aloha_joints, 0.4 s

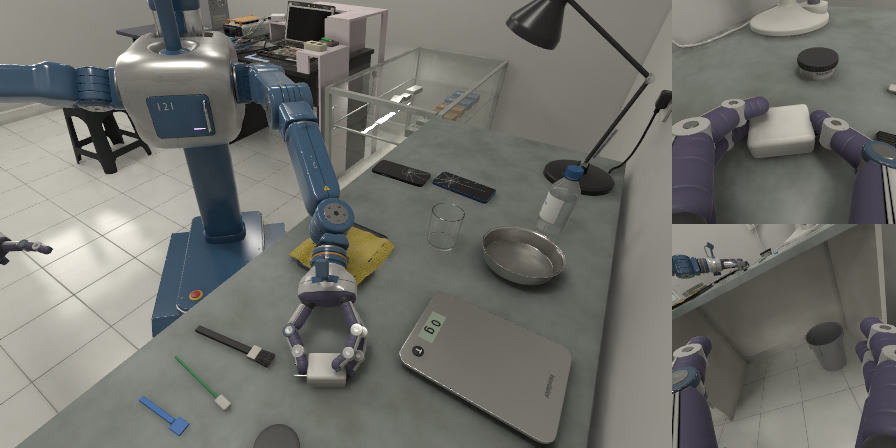R joints 128 60 100 70 -56 -50, 576 -311 755, 69 72 -11, 64 -67 -37, 126, tips 0 -75 146, 12 74 147, -12 74 147. L joints 104 9 37 -85 19 157, 918 272 828, 91 -20 -35, -27 -95 -14, 42, tips 0 31 145, 12 -21 145, -12 -36 147. Torso joints 512. Camera 1218 226 1316, -77 15 -61, 18 98 2
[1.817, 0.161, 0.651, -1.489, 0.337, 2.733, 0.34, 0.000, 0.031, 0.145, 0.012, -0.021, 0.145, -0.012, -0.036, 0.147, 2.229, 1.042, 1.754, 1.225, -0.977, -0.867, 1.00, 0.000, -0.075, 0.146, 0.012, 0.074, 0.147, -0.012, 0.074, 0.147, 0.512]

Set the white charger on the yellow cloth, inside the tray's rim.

[1.831, 0.160, 0.669, -1.475, 0.336, 2.717, 0.23, 0.000, 0.024, 0.144, 0.012, -0.023, 0.145, -0.012, -0.023, 0.145, 2.229, 1.042, 1.754, 1.226, -0.977, -0.868, 1.00, 0.000, -0.075, 0.146, 0.012, 0.074, 0.147, -0.012, 0.074, 0.147, 0.512]
